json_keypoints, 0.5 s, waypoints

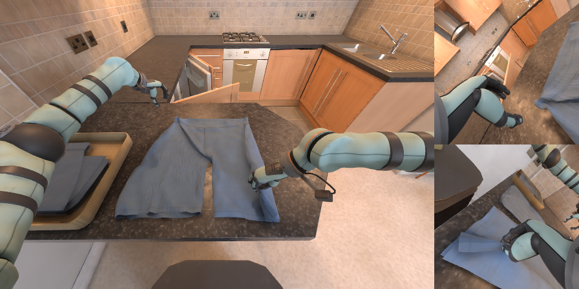R 347 -129 961, 0 -5 -100, 16 99 -5, 0, tips 11 43 99, 19 45 104, 3 49 104. L 725 244 1033, 13 -6 -99, -90 41 -14, 46, tips 13 -10 105, 18 -69 105, 3 -68 105. Base. Head 0 39. Camera 148 0 1363, 69 0 -73, 0 -100 0
{"right": {"points": [346.9, -123.8, 1080.4, 345.2, -139.3, 961.0, 348.4, -119.6, 960.1], "thumb": [10.7, 42.9, 99.4], "index": [19.0, 45.5, 104.0], "middle": [2.7, 48.5, 104.4]}, "left": {"points": [709.7, 250.6, 1152.0, 695.4, 257.1, 1028.5, 754.8, 230.3, 1037.8], "thumb": [12.9, -10.2, 104.6], "index": [17.7, -68.8, 105.4], "middle": [3.3, -68.4, 105.3]}, "base": [0.0, 0.0, 0.000], "head": [0.002, 0.680]}

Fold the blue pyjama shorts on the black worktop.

{"right": {"points": [344.8, -161.8, 1100.2, 342.4, -177.8, 980.9, 345.6, -158.1, 979.9], "thumb": [16.7, 64.7, 85.3], "index": [16.0, 24.5, 93.0], "middle": [3.7, 36.5, 98.4]}, "left": {"points": [709.7, 250.5, 1152.0, 695.2, 257.0, 1028.5, 755.1, 230.1, 1037.9], "thumb": [13.0, -10.7, 104.6], "index": [17.7, -69.0, 105.4], "middle": [3.3, -68.6, 105.4]}, "base": [0.1, 0.0, 0.000]}
